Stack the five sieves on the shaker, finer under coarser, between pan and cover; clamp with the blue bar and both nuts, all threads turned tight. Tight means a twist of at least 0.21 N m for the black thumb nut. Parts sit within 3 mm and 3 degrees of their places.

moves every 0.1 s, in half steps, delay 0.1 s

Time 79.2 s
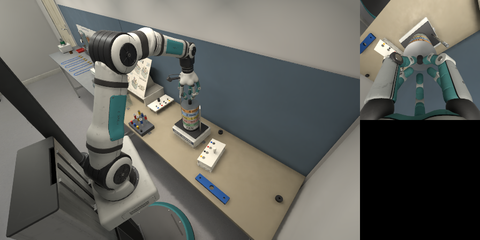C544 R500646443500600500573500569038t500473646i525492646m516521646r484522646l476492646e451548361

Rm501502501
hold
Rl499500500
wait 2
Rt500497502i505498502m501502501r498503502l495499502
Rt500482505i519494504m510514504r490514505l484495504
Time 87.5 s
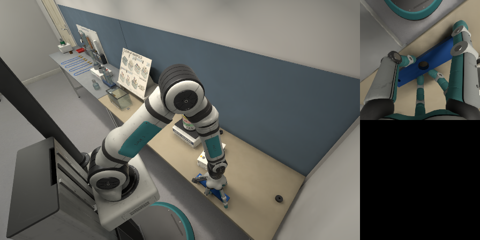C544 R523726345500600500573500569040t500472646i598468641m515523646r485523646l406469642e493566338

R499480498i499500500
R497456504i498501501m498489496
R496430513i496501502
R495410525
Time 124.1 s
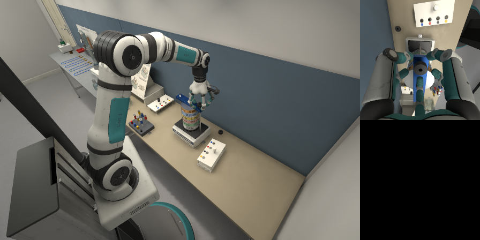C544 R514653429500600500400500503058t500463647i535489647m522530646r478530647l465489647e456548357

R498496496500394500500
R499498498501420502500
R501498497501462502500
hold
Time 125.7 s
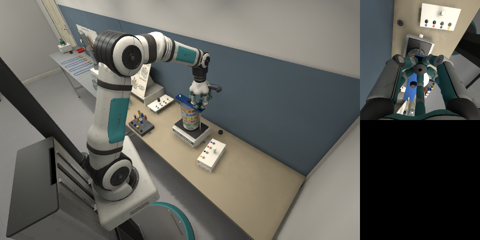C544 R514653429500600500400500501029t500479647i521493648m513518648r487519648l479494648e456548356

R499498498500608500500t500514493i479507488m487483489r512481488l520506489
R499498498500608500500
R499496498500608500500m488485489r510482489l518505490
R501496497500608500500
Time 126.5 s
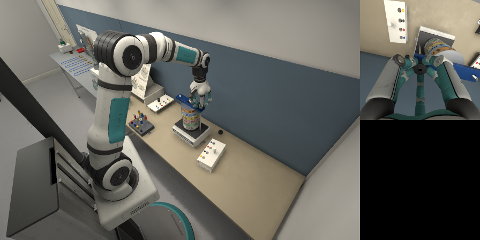C544 R514653429500600500503500600026t500479647i520493647m513517647r489518647l481493647e456548356

R501496497500608500500
R501496497502608499500
R501496497502606499500
R501496497500608500500
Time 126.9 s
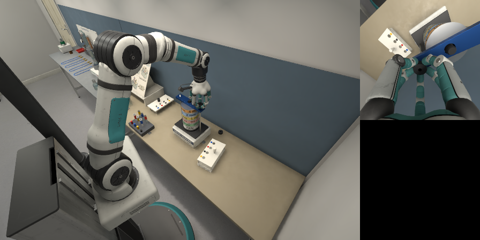C544 R514653429500600500574500567026t500479647i520493647m512517646r488517647l481493647e456548357

R501496497500608500500
R501496497502608499500
R501496497501608497500
R501496497499608498500
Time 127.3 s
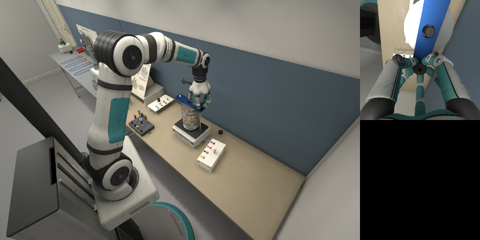C544 R514653429500600500600500494026t500479647i520493647m512517646r488517647l481493647e456548356

R501496497500608500500
R501496497502608499500
R501496497502608499500
R501496497499608498500
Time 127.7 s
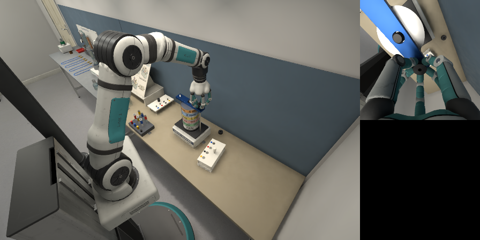C544 R514653429500600500558500418026t500479647i520493647m512517646r488517647l480493647e456548356

R501496497499608498500
R501496497500606500500i480506489m490486491l518507490
R501496497502606499500
R501496497499594498500
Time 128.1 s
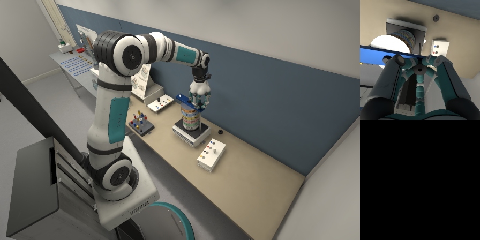C544 R514653429499600500482500402026t500479647i520494647m512517646r488518647l480493647e456548356

R501496497499556498500
hold
hold
Rt500512494i482505490r509483491l517506491
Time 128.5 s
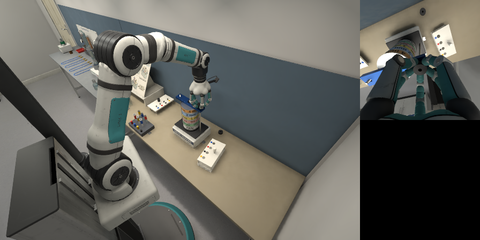C544 R514653429500600500450500414026t500480646i520494647m512517647r488518647l480494647e456548357

Rt500506497i492502496m496494496r504492496l508503496
R501496497500496500500t500499500i500500501m500500501r501500500l500500501
R500496496500494500500i501500500m501500500r500501500l499500500
R500498496500488500500t500499500m501500500
R500498496500476500500t500499500i501500499m500500499r500500499l500500499
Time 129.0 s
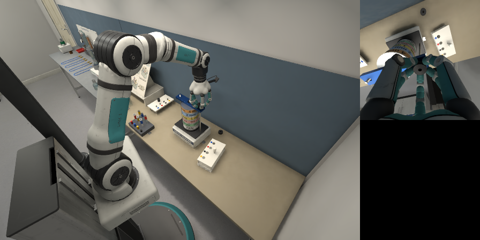C544 R514653429500600500452500412030t500478647i521493648m513519648r487520648l478493648e456548357

R498498496500444500500t500498499i502499499m501501499r499501499l499500499
R498498496502412499500t500495500i506498500m503504499r497504499l495499499
R498498496500398500500t500495500i505498500m504505499r496504499l494499499
R498498496500394500500m503503500r497503499l495499499
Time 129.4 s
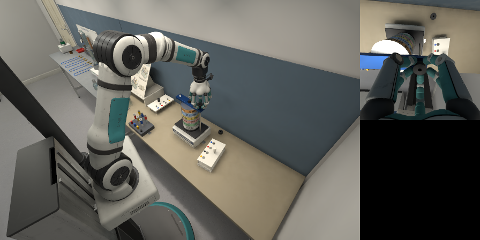C544 R514653429500600500508500400037t500474647i525492647m515521646r485522647l475492647e455548356

R499500498500394500500r499501500l498499500
R501498497501394502500
R501498497501394502500
R498498496500396500500r500499500l501500500
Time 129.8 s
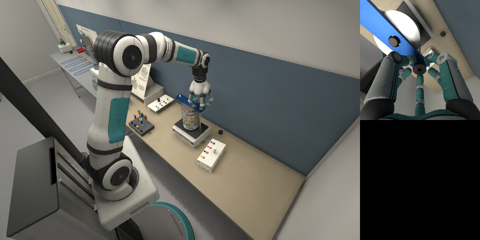C544 R514653429500600500569500428041t500472647i527491647m517523646r483523647l473491646e456548357

R498498496500396500500
R498496496500394500500
R501498497500394500500
R499498498500394500500
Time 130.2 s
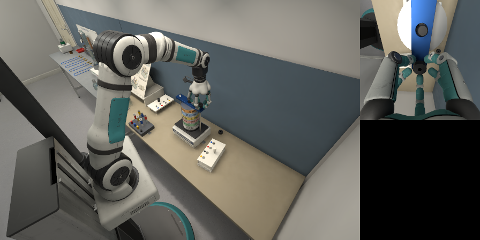C544 R514653429500600500600500508041t500472647i527491647m517523646r483523647l473491646e455548356

R498498496500394500500
R498498496500394500500
R500498496500396500500
R501498497501396502500
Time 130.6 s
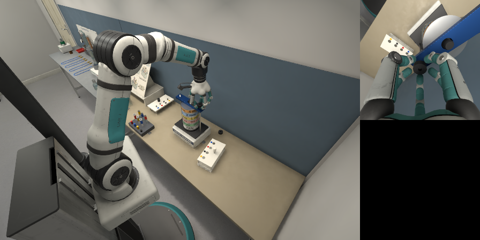C544 R514653429500600500572500569040t500472647i527491647m517523646r483523647l473491646e455548356

R499498498501394502500
R499498498500394500500
R498498496500394500500
R498498496500394500500
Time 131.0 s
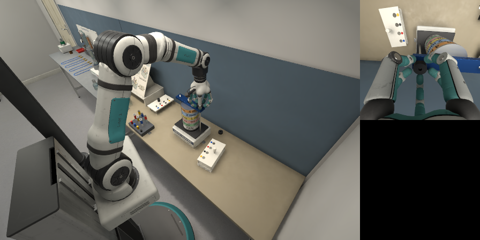C544 R514653429500600500503500600040t500472647i527491647m517523646r483523647l473491646e456548356

R500498496500396500500
R501498497500396500500
R499498498500394500500
R498498496502394499500
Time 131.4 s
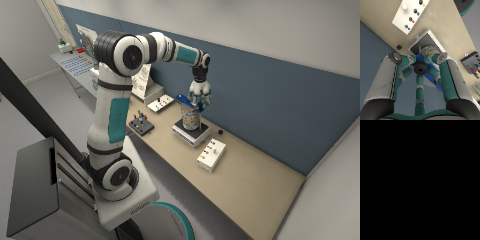C544 R514653429500600499432500573040t500472647i527491647m517523646r483523647l473491646e456548357

R498496496502394499500
R500496496500394500500
R499498498500394500500
R499500498500396500500
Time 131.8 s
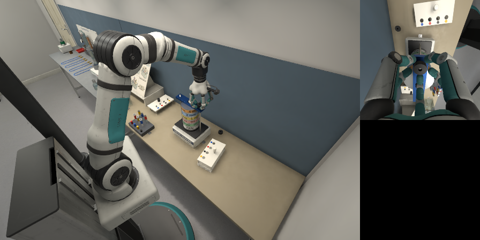C544 R514653429500600500400500503040t500472647i527491647m517523646r483523647l473491646e455548356

R498498496500396500500
R500498496500402500500
R500498496500438500500
R499498498500476500500
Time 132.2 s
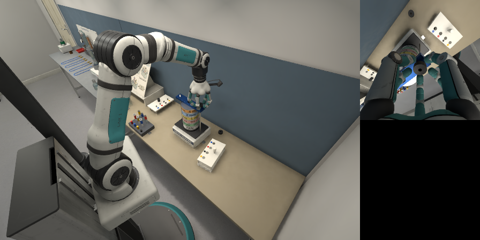C544 R514653429500600500424500434040t500472647i527491647m517523646r483523647l473491646e456548357

hold
hold
R500498496t500502500i497501500m499499500r501499500l501501500
R500498496500504500500t500505500i494502500m497496500r503496500l504502500
R500498496500512500500t500509500m495493500r505493500l508503500
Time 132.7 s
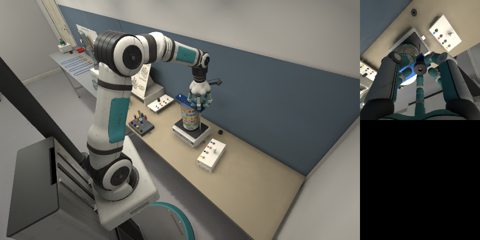C544 R514653429500600499426500433040t500472647i526492647m517523646r483522647l474491646e456548357

R498498496502526499500t500505500i494502499m494492500r503496500l510503500
R498498496502558499500t500505500i494502500m497496500r503496500l505501500
R499498498500590500500t500503499i496501498m498497498r502496498l503501498
R501498497500606500500t500508496i489504494m493492494r506490494l510503494
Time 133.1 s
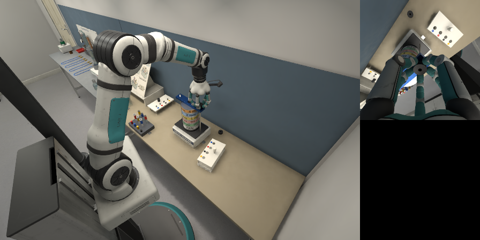C544 R514653429500600500409500460029t500479647i521493648m514518648r487519648l479493648e455548356

R499498498500608500500t500512493i483506490m489487490r510485490l516505490
R499498498500608500500t500513492i482506489m488485489r511483489l518505489
R499496498500608500500r510484490l517505490
R499496498502608499500i483507490m488486490l516505491
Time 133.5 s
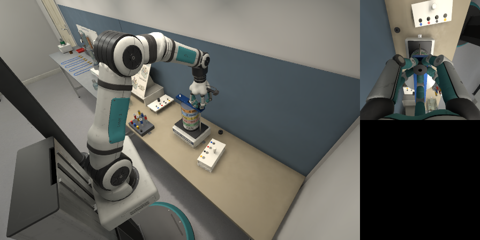C544 R514653429500600499404500528026t500480646i520493646m513517646r488518646l480494646e456548357

R499496498502608499500t500512494
R501496497500608500500r509484490
R501496497500608500500
R501496497500606500500
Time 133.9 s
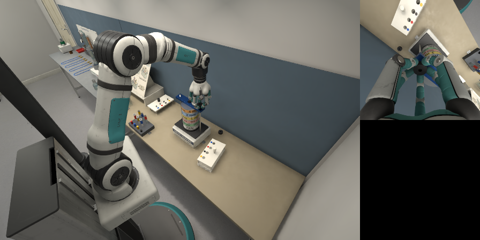C544 R514653428500600500453500588026t500480646i519493646m513517646r488518646l480494646e456548357

R501496497500606500500
R502496499499608498500
R502496499501608497500
R501496497502608499500
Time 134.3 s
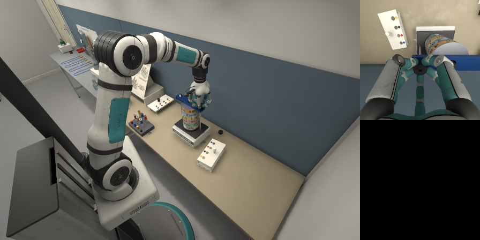C544 R514653429500600499530501595026t500480646i520493646m513517646r488517646l480493646e456548357

R501496497502608499500
R501496497500608500500
R501496497500608500500
R501496497500608500500i484508490r508484491l516506491
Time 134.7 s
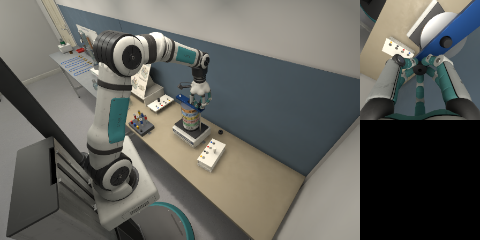C544 R514653429500600500589500545026t500480646i519493646m513517646r488517646l480493646e456548357

R501496497499608498500
R501496497499608498500
R501496497502608499500
R502496495502608499500
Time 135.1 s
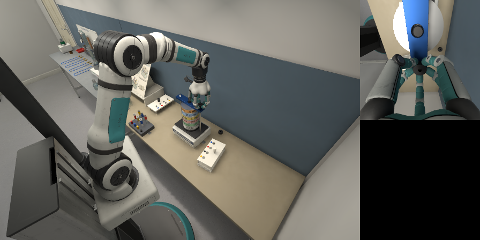C544 R514653429500600499595500468026t500480646i519494646m512517646r487517646l480493646e456548357

R500496496500608500500
R500496496500608500500
R500496496499608498500i484507491m490486491r510485490l516507491
R500496496499606498500
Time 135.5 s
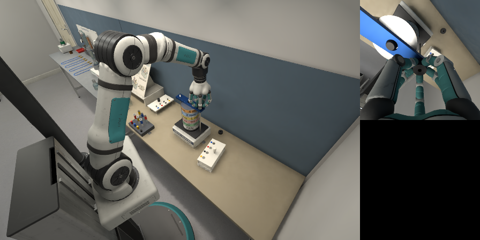C544 R514653429499600500543500410026t500480646i519494646m512517646r487517646l480493646e456548357

R500496496500606500500
R500496496500608500500
R498496496500580500500
R498496496500538500500
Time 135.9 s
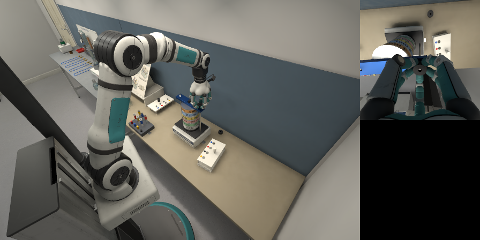C544 R514653429500600500465500406026t500480646i519494646m512517646r487517646l480493646e456548357

Rt500511495i487506493m492488493r508486493l514507493
Rt500509495i490505494m494490494r506489494l511506494
hold
hold
Rt500506497i492504496m495493496r505492496l508504496
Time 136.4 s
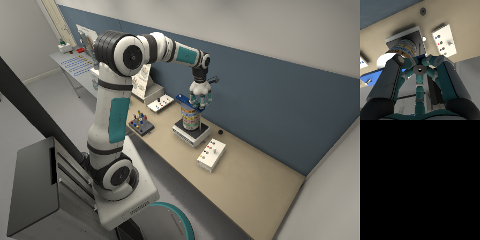C544 R514653429499600500450500413027t500480646i520494646m513517646r487517647l479493646e456548357

R498496496499498498500t500502499i498501499m498498499r501498499l502501499
Rt500499500i501500500m500501500r500501500l499500500
R501496497502496499500r500501500
R501496497500488500500t500499500m500501500r499501500l499500500
R498498496500476500500i501500500m501500500
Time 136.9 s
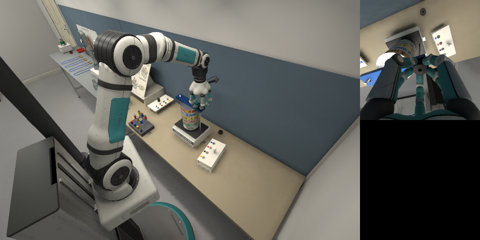C544 R514653429500600500452500412030t500478646i521493647m513519647r486519647l478492647e456548357

R498498496500444500500t500497500i503499500m502502500r498502500l497499500
R500498496501412502500t500495500i505498500m504504500r498503500l495499500
R501498497501396502500t500495500l496499500
R499498498500392500500m502502500
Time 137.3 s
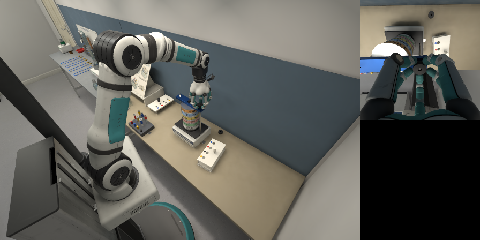C544 R514653429500600500489500401035t500475646i523493646m515521647r484521647l476492647e456548357

R499498498500392500500
R498498496500392500500
R500498496500392500500
R498498496501392502500
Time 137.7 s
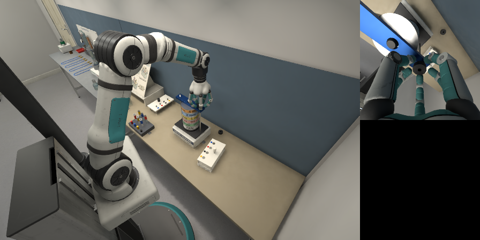C544 R514653429500600499564499423040t500472647i526491646m517523647r483522647l473491647e456548357

R499498498501394502500
R501498497500394500500
R500498496500392500500
R498498496500392500500
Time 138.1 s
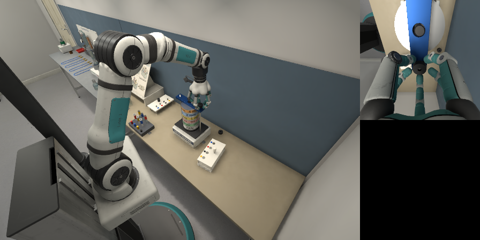C544 R514653429500600499600500492040t500472647i526491646m517523647r483522647l473491647e456548357

R499496498501392502500
R499498498501392502500
R500498496500394500500
R498498496500394500500
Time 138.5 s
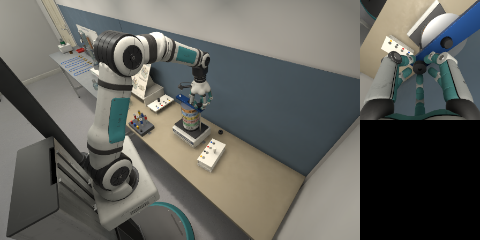C544 R514653429500600500575501566040t500472647i526491646m517523647r483522647l473491647e456548357

R498498496500392500500
R499498498500392500500
R499498498500392500500
R498498496500392500500
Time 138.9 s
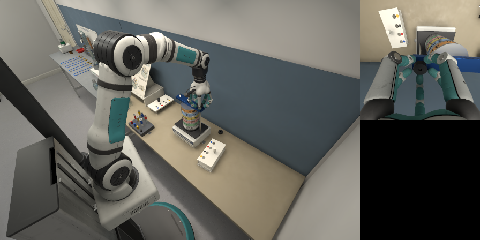C544 R514653429500600499506501600040t500472647i526491646m517523647r483522647l473491647e456548357

R500498496501394502500
R500496496501394502500
R501498497500392500500
R499498498502392499500
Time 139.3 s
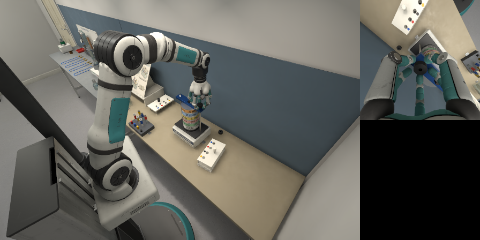C544 R514653429499600500433500574040t500472647i526491646m517523647r483522647l473491647e456548357

R499498498502392499500
R498498496500392500500
R498498496500392500500
R498498496500394500500
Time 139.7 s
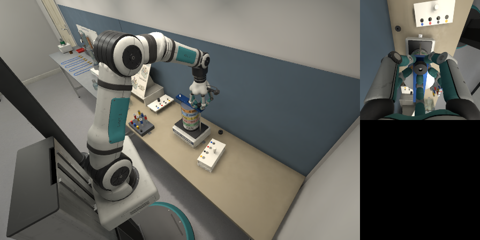C544 R514653429500600500400500503040t500472647i526491646m517523647r483522647l473491647e456548357

R500498496500394500500
R500498496500420500500
R501498497500462500500
hold
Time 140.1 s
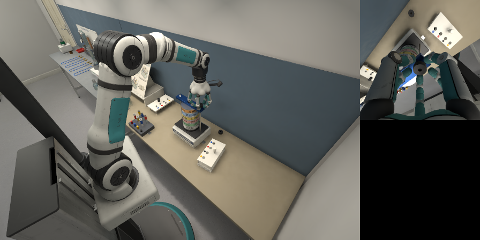C544 R514653429500600500423500436040t500472647i526491646m517523647r483522647l473491647e456548357

hold
Rr501499500l501500500
Rt500504500i497501500m497497500r503496500l504501500
R498498496500504500500t500507500i493502500m495494500r504495500l507502500
R498498496500512500500t500510500i490503500m494491500r504495499l507502500
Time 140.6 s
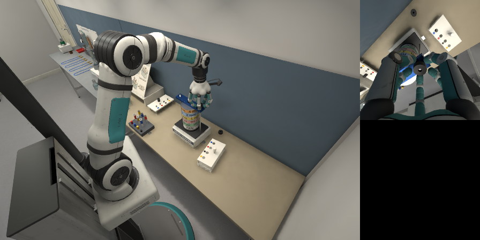C544 R514653429500600499425500434034t500475647i524492647m515521647r485520647l476492647e456548357

R498498496502526499500t500505500i495502500m497495500r504495499l505502500
R499498498502558499500t500500499i495502500m500499500r501499500l501501500
R499498498500590500500t500505497i494502496m494493495r505493496l508502496
R499498498500604500500t500510494i487505492m490488491r508487492l515504492
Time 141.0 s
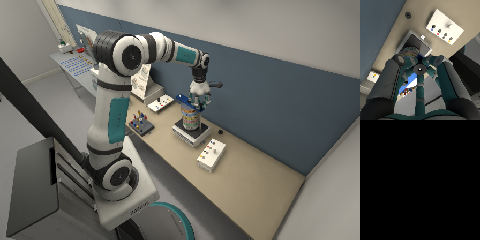C544 R514653429500600500408500460030t500478647i520493648m514518648r487519648l478493648e455548356

R499498498500608500500t500514493i482507488m486483488r511482488l520505488
R501496497502608499500m486484489l519505490
R501496497502608499500i483507490m487485489r510484490
R499496498500608500500t500512494l518504490
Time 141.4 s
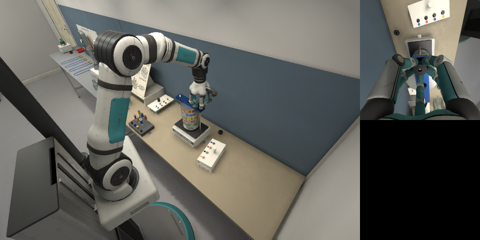C544 R514654428500600500407500538026t500480646i519493646m513517647r488517646l480494646e456548357

R501496497500608500500
R502496499500608500500
R501496497502608499500
R501496497502608499500
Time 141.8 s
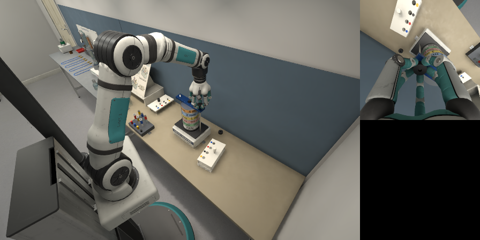C544 R514654428500600500472500596026t500480646i519493646m513517647r488517646l480494646e456548357

R502496499500608500500
R502496499500608500500m486486490l519504490
R501496497500608500500
R501496497500608500500
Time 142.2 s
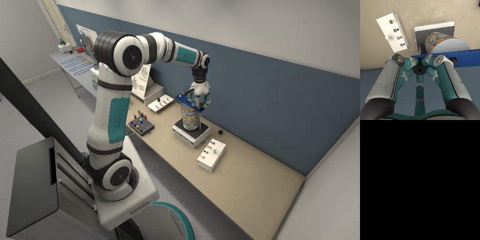C544 R514654429500600500540500592026t500479646i519493646m513517646r488517646l480493646e456548357

R501496497500606500500
R501496497501606497500
R501496497501608497500
R503496496500608500500
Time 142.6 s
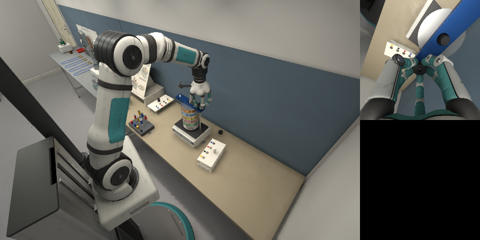C544 R514654429500600500593500536026t500479646i519493646m512517646r487517646l480493647e456548357

R503496496500608500500
R500496496502608499500
R500496496502608499500
R500496496500608500500
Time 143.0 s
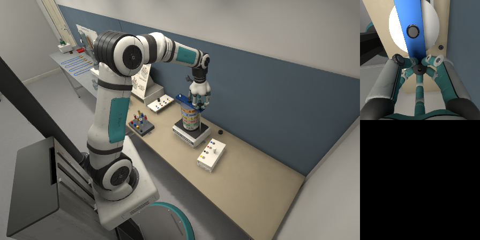C544 R514654429500600500591500458026t500479646i519493646m512517647r487517646l480493647e456548357

R500496496500608500500
R500496496499608498500
R500496496499608498500
R498496496500608500500
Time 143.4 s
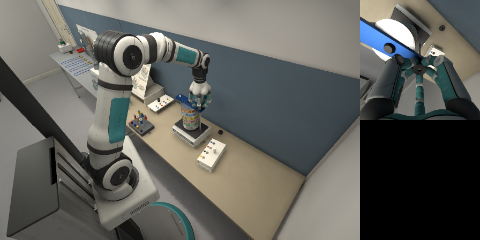C544 R514654429500600500524500403026t500479646i519493646m512517647r487517646l479493647e456548357

R498496496500608500500
R499496498500606500500
R499496498499580498500
R499496498500538500500
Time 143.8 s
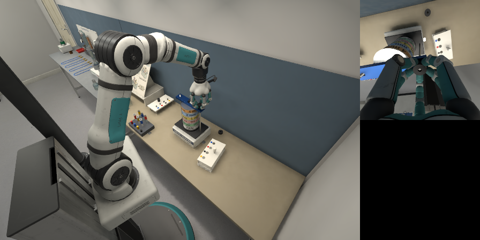C544 R514654429500600500453500412026t500479646i519494646m512517647r487517647l479493647e456548357

Rt500510495i486506492m489488492r511488492l517503491
Rt500509496i488505493m489490493r509489493l515502492
Ri489505494m490490493
Rt500504498i494502497m495495497r504495497l507501497
R498494496t500500499i499500500m500499500r500499500l500501500
R498488496t500499500i500499500m501500500r499500500l499500500
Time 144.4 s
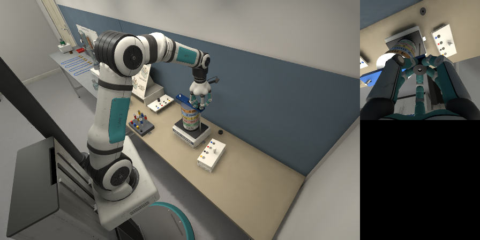C544 R514654429499600500450499413027t500479646i519494646m512518647r487517647l479493647e456548357

R498478496i501500500
R503462496502496499500t500499500m500500499r500501499l500500499
R510452493500492500500i501500499m500501499r500501499l499499500
R526454485500486500500t500494500i505498500m503505500r497505500l495498500
